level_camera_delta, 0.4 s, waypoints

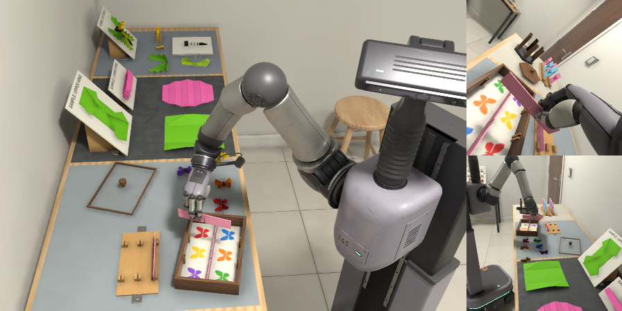R -66 865 847, -8 97 -22, -29 -24 -93, 0, tips 12 36 103, 20 44 105, 6 44 105, -8 36 47. Base. Camera 982, 2 62 78, 100 -3 0

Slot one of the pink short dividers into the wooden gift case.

R524542506500477500500t507535475i495481490m498481487r500500500 B499500500
